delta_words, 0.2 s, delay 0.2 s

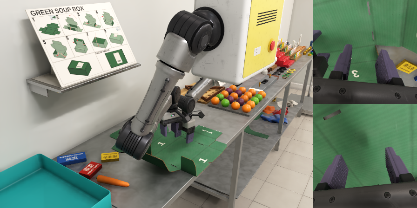R 129 705 1244, 0 100 0, 65 0 -76, 67. L 53 608 1127, 0 100 0, -87 0 -49, 43. Base. Camera 763, 0 39 92, 100 0 0

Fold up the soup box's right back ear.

R right 8 up 2 away 65 cw 29 close 57 L right 12 down 15 away 16 cw 27 open 34 B500500500
